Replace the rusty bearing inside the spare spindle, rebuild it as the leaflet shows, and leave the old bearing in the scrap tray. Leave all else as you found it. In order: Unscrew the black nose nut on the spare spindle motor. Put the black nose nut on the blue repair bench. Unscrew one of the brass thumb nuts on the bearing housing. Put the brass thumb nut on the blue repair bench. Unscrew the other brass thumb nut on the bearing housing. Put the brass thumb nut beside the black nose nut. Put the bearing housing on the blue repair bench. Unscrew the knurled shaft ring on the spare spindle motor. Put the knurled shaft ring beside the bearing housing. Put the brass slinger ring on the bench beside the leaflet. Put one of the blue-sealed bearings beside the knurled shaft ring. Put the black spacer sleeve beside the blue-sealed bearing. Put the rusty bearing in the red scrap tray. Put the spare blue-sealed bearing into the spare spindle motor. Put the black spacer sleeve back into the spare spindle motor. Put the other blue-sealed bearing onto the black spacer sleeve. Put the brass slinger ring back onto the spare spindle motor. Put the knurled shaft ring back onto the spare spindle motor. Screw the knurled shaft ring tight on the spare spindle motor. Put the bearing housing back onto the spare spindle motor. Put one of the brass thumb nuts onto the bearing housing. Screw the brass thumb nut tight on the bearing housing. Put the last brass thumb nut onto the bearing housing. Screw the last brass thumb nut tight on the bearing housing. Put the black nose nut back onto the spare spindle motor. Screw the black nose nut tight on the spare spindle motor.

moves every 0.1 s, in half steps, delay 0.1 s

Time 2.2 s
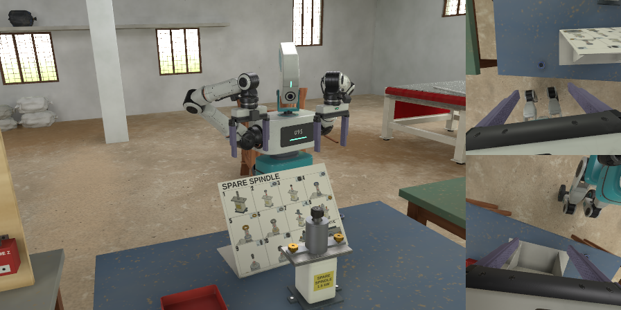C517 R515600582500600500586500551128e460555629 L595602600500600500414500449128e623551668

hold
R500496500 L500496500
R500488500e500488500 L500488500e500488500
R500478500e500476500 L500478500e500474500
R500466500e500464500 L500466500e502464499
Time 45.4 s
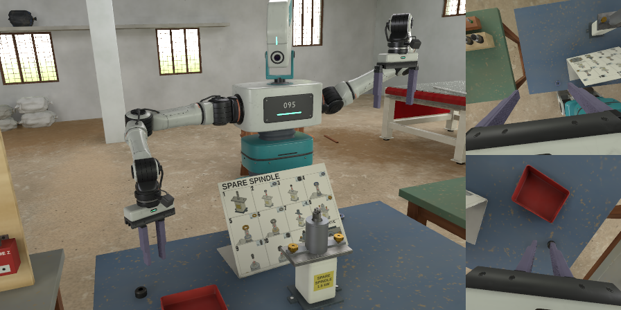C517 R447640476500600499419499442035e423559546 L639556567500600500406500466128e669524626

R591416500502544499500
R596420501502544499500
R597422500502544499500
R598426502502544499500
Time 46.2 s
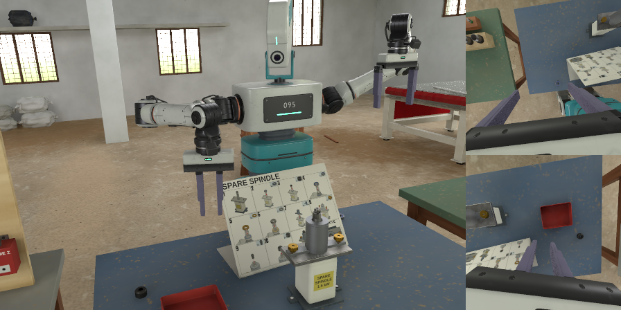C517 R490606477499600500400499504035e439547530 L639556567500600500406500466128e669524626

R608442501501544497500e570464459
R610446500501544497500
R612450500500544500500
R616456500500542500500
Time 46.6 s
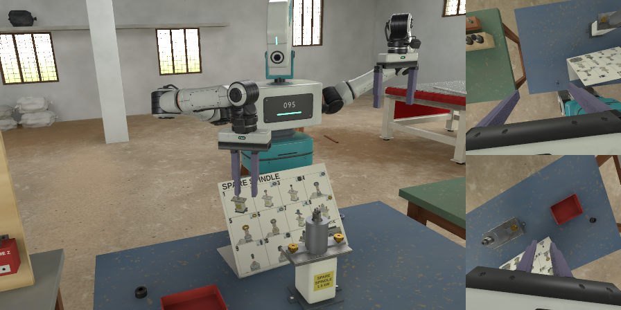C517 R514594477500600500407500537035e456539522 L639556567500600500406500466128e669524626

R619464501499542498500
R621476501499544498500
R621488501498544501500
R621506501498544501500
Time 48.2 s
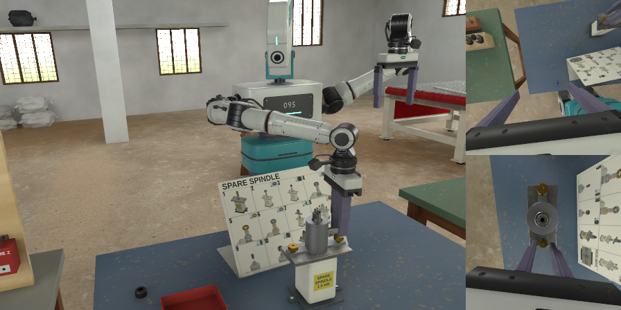C517 R571626477500600500483500599035e507551516 L639556567500600500406500466128e669524627

hold
R501512497
R501526497
R500530500
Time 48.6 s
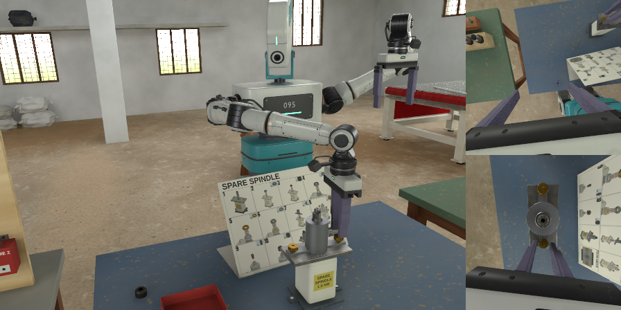C517 R571629477500600500483500599035e508552515 L639556567500600500406500466128e669524627

R500526500
R500516500
R500506500500500500466
hold
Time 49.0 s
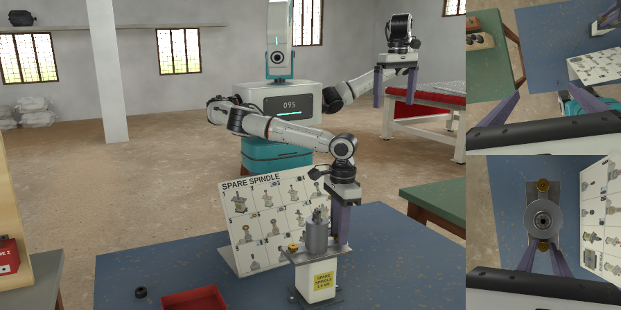C517 R571633477500600500483500598035e508554515 L639556567500600500406500466128e669524627

hold
hold
hold
hold
R500498500500492500500
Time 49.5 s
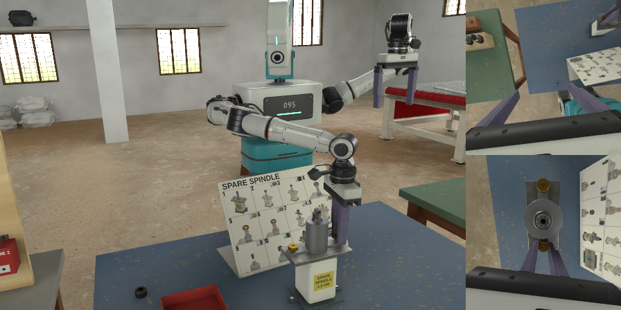C517 R571633477500600500483500598025e508554515 L639556567500600500406500466128e669524627

R499498498500450500500
R499498498500406500500
R499498498500386500500
R499498498500382500500
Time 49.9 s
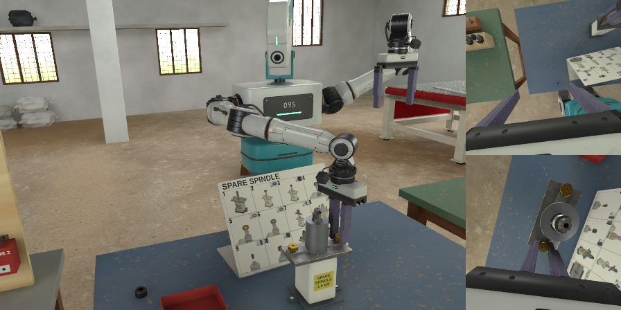C517 R571633477500600500431500572025e508555515 L639556567500600500406500466128e669524627

R499498498500382500500
R499498498500382500500
R499498498500382500500
R499498498500382500500
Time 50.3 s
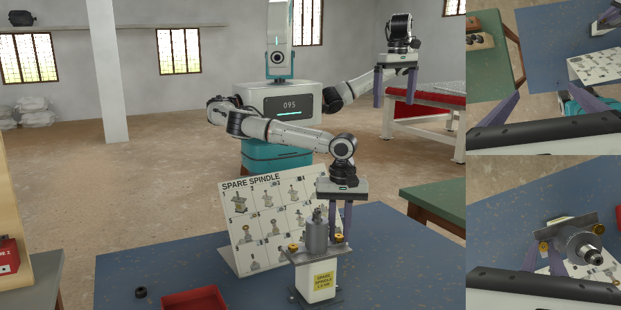C517 R571633477500600500400500491025e507556515 L639556567500600500406500466128e669524627

R499498498500382500500
R499498498500382500500
R499498498500382500500
R500498500500382500500
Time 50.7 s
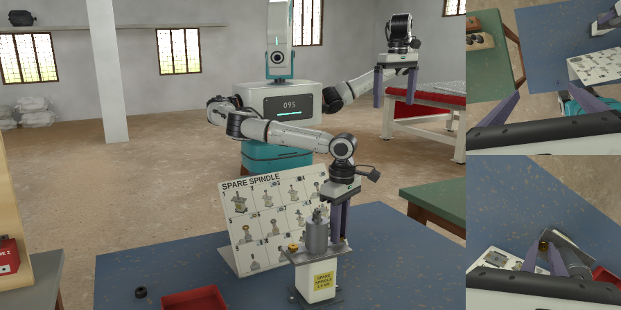C517 R571633477500600500445500417025e507557515 L639556567500600500406500466128e669524627

R500498500500382500500
R500498500500380500500
R500498500500380500500
R500498500500382500500
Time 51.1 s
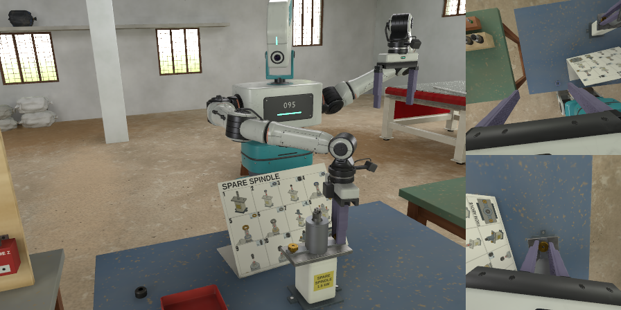C517 R571633477500600500531500405025e506558515 L639556567500600500406500466128e669524626

R500498500500382500500
R500498500500382500500
R500498500500382500500
R500498500501382502500
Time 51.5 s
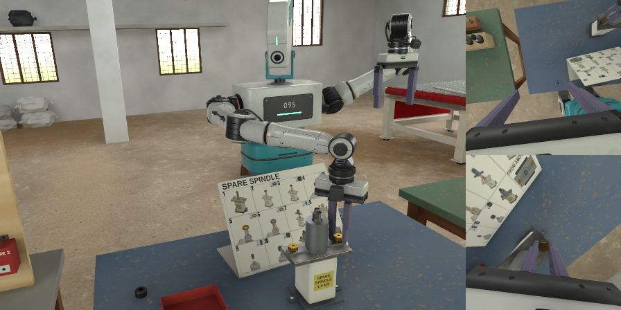C517 R571633477500600500593500464025e506559515 L639557567500600500406500466128e669524627

R500498500500382500500
R500498500500388500510
R500498500500430500500
R500498500500476500500
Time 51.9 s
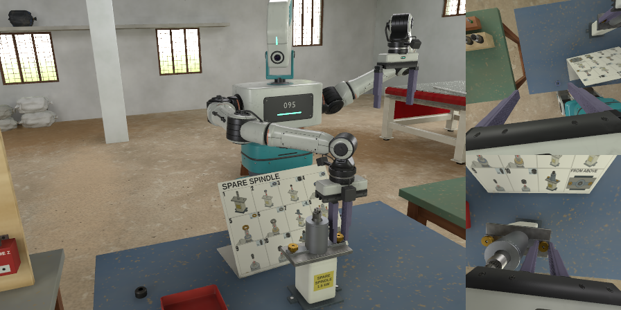C517 R571632477500600500593500537035e506559515 L639556567500600500406500466128e669524626

hold
R501502502500508500500
R500502500500550500500
R500500500500594500500e503490501 Le500500500
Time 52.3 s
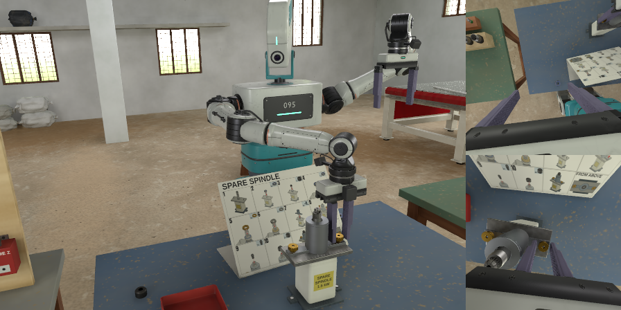C517 R571632477500600500597500523035e506559515 L639556567500600500406500466128e669524626

R500500500500614500500
R500500500500618500500
R500500500500618500500
R500498500500618500500
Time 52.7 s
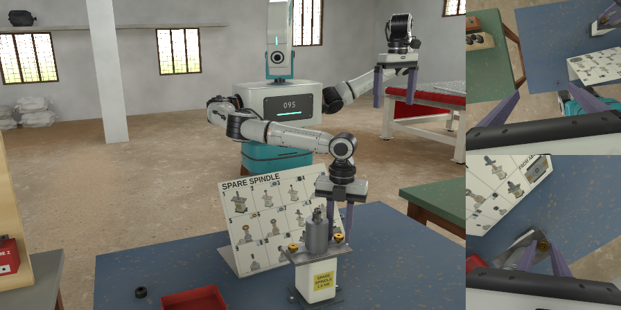C517 R571633477500600500580500440035e507558515 L639556567500600500406500466128e669524627

R500500500500618500500
R500500500500618500500
R500500500500618500500
R500500500500618500500
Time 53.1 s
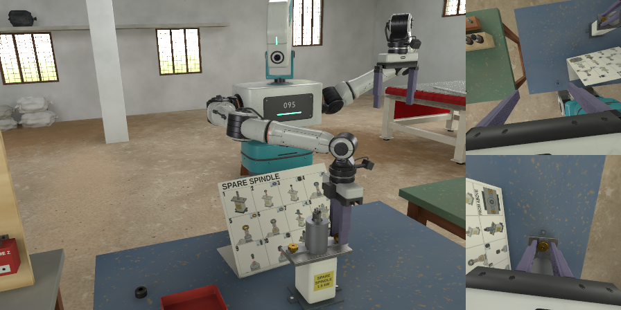C517 R571632477500600500504500400035e507557515 L639556567500600500406500466128e669524627

R500500500500618500500
R500500500500618500500
R500500500500618500500
R500500500498618501500
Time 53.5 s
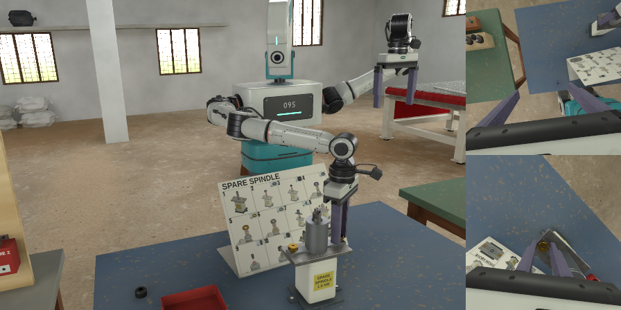C517 R571632477500600501424500435035e507557515 L639556567500600500406500466128e669524627

R500500500498618501500
R500500500500618500500
R500500500500618500500e501490502
R500500500500618500500
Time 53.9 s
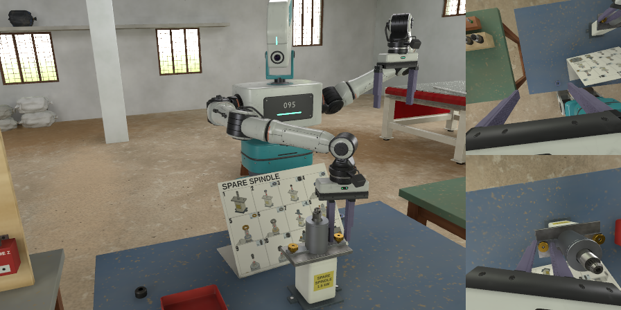C517 R571633477500600500402500518035e507556515 L639556567500600500406500466128e669524627

R500498500500618500500
R500500500500618500500
R500500500500618500500
R500500500500610500500
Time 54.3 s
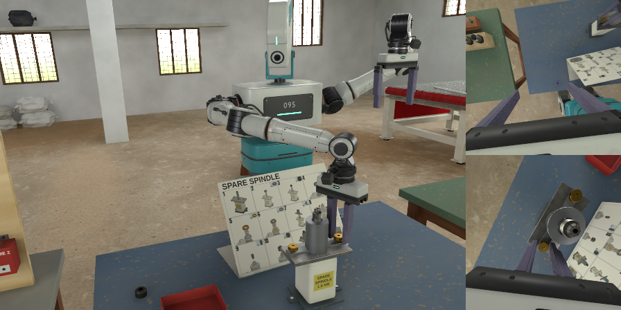C517 R571632477500600500453500588035e507555515 L639556567500600500406500466128e669524627

R500500500500568500500
R500500500500524500500
hold
hold
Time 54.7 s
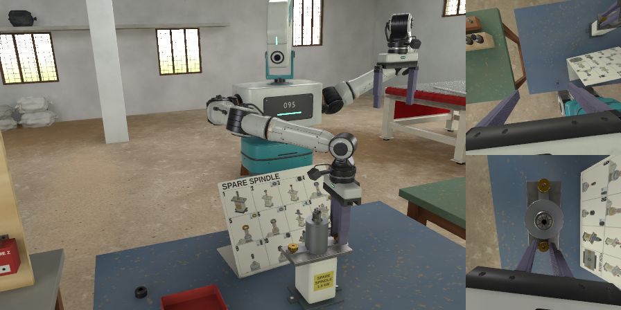C517 R571632477500600500482500598035e507554515 L639556567500600500406500466128e669524627

R500500500500500500466
hold
hold
hold
hold
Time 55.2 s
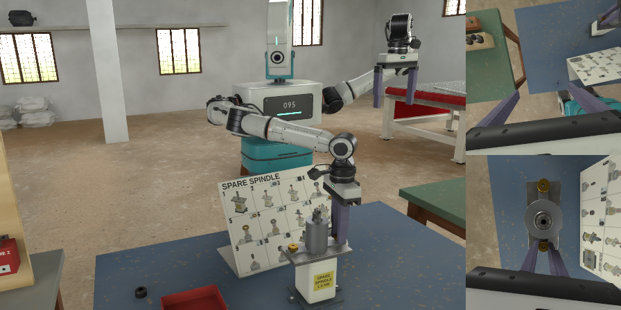C517 R571632477500600500482500598024e507554515 L639556567500600500406500466128e669524627

hold
R500500500500492500500
R500500500500450500500
R500500500500406500500
R500500500500386500500
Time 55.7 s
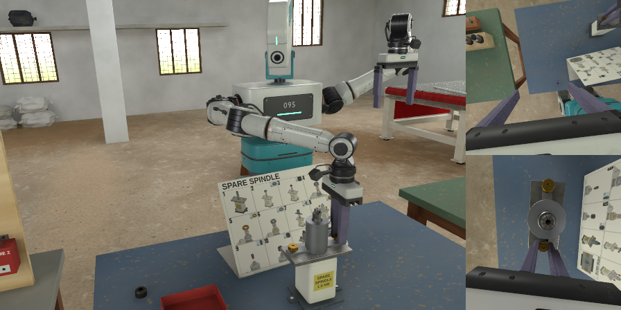C517 R571632477500600500457500590024e507555515 L639556567500600500406500466128e669524626

R500500500500382500500
R500500500500382500500
R500500500500382500500
R500500500500380500500
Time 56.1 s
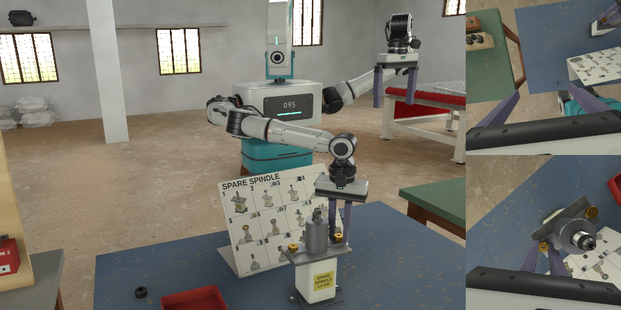C517 R571632477500600500403500524024e507556515 L639556567500600500406500466128e669524627

R500500500500380500500
R500500500500382500500
R500500500500382500500
R500500500500382500500
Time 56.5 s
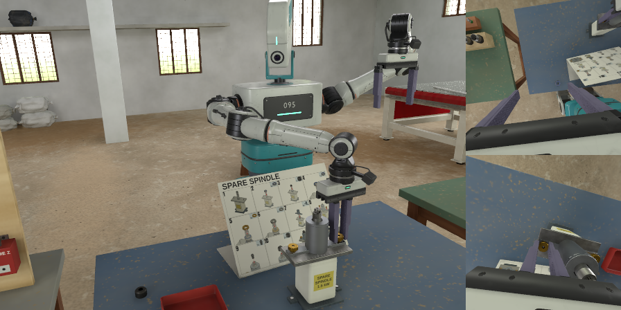C517 R571632477500600500421500439024e507557515 L639556567500600500406500466128e669524627

R500500500500382500500
R500500500500382500500
R500500500500380500500
R500500500500380500500
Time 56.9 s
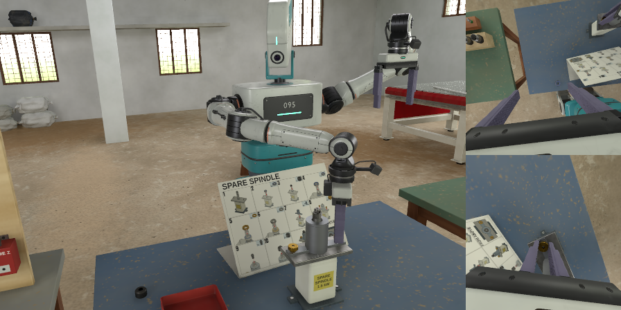C517 R571632477500600500498500400024e507558515 L639556567500600500406500466128e669524627

R500500500500382500500
R500500500500382500500
R500500500500382500500
R500500500500382500500
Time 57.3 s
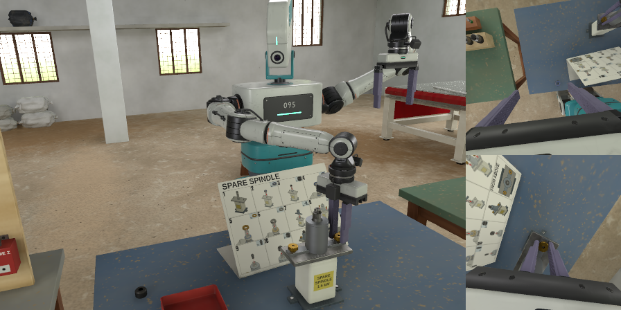C517 R571632477500600500577500437024e506559515 L639556567500600500406500466128e669524627

R500500500500382500500
R500500500500380500500
R500500500500388500510
R500500500500432500500
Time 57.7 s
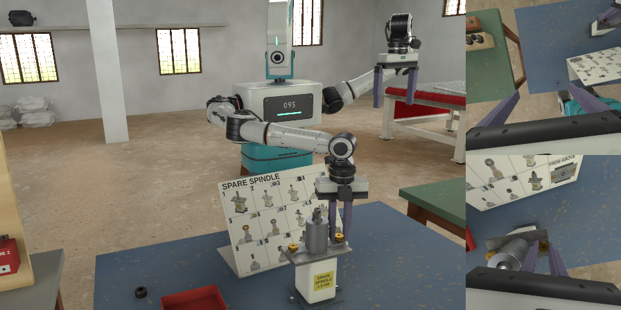C517 R571632477500600500598500520024e506559515 L639556567500600500406500466128e669524627

R500500500500476500500
hold
R500500500500508500500
R500500500500550500500e503490501 Le501500502
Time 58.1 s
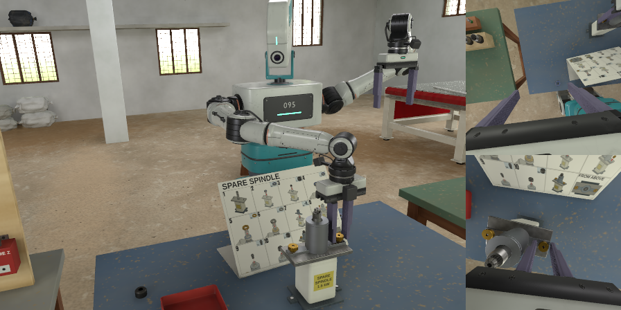C517 R571632477500600500592500539034e506559515 L639556567500600500406500466128e669524627

R500500500500596500500
R500498500500616500500
R500498500500618500500
R500500500500618500500
